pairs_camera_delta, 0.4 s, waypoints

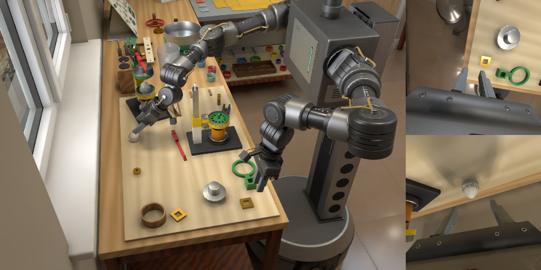R -264 -43 1563, -68 52 51, -7 66 -75, 74. L 174 154 1200, -15 78 60, -16 -62 77, 26. Base. Camera 1046, -2 -77 -63

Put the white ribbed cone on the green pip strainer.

R: position x=-6 y=+13 z=+13 rotation rx=-1.7 ry=+1.1 rz=+2.2 | L: position x=+0 y=+0 z=+0 | base forward=+0 left=+0 turn_left=+0.0
